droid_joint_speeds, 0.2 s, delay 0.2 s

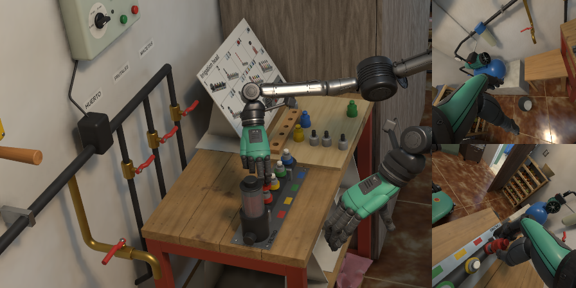R joints 64 15 -27 40 68 -91 -87, 606 -170 881, 2 1 -100, -4 100 1, 22, tips 15 29 124, 23 66 125, 6 65 125, -10 42 56, -22 42 51. L joints 55 86 -36 132 67 -81 55, 428 305 1075, 0 0 -100, -99 -17 0, 96, tips 15 12 123, 21 -106 124, 4 -106 125, -13 -107 122, -28 -104 102. Torso joints 283. Base. Camera 594 1346 1970, 7 -84 -54, -99 -1 -11

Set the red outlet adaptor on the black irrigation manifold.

[0.01, -0.05, -0.01, -0.17, -0.02, 0.09, -0.12, 0.93, 0.000, 0.000, 0.000, 0.000, 0.000, 0.000, 0.000, 0.000, 0.000, 0.000, 0.000, 0.000, 0.000, 0.000, 0.000, 0.00, 0.00, 0.00, 0.00, 0.00, 0.00, 0.00, 0.00, 0.000, 0.000, 0.000, 0.000, 0.000, 0.000, 0.000, 0.000, 0.000, 0.000, 0.000, 0.000, 0.000, 0.000, 0.000, 0.000, 0.000, 0.000, 0.00]
